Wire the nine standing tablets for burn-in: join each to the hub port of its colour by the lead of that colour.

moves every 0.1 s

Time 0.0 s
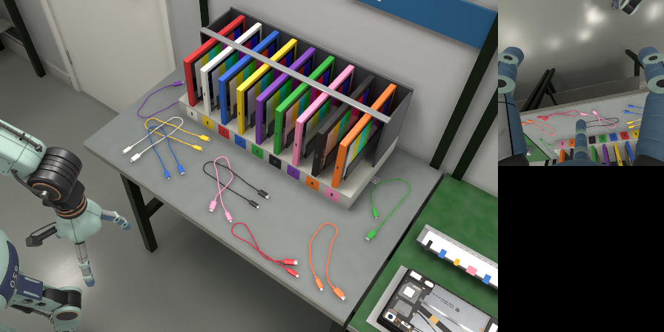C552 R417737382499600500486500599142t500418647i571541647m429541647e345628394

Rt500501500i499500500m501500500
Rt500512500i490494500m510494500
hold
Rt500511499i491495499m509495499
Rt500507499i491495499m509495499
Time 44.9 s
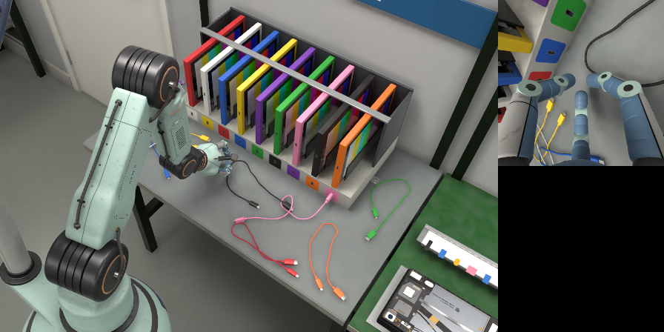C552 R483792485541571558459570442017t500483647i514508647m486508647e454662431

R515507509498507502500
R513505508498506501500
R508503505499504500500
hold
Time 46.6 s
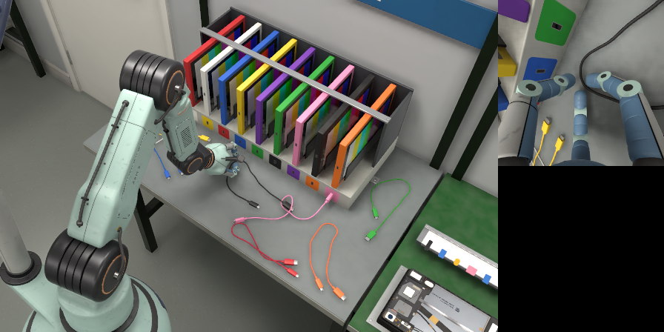C552 R488798488544573552453568444016t500483647i514507646m486507646e456668435

R500504500i500502500
R500500500m499503501
R501499501
Ri501503501m499504501
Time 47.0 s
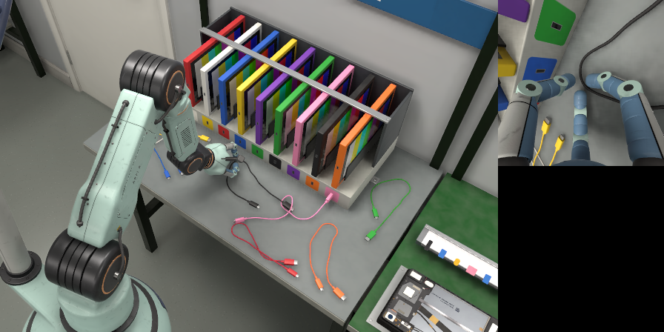C552 R488798488544573552453568444016t500483647i514508646m486507646e456668435

Ri501503501
hold
Rm498503501
Rt500505500i497499501m503499501
R500502500i497498501
Rt500505500i496498500m504498500
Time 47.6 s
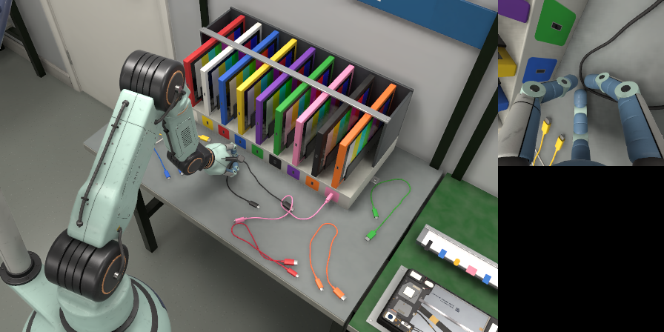C552 R488798487544573552453568444010t500487647i512506647m488506647e456668435

R500502500t500505500i495498500m505498500
R500502500t500505500i495498500m505498500
R500502500t500505500m505498500
R500502501t500505500i496498500m505498500
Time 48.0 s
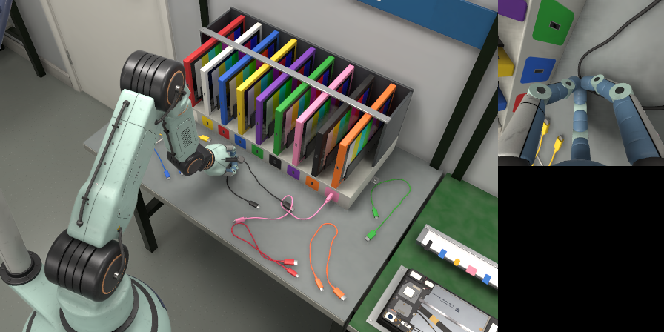C552 R488798487544573552453568444000t500492647i508503647m492503647e456668435

R500502501t500506500i495498500m505498500
R501503501t500507499i495498500m506498500
R501503501t500508498i494498499m506498499
Rt500507497i495499498m505499498
Rt500515492i486494491m515494491
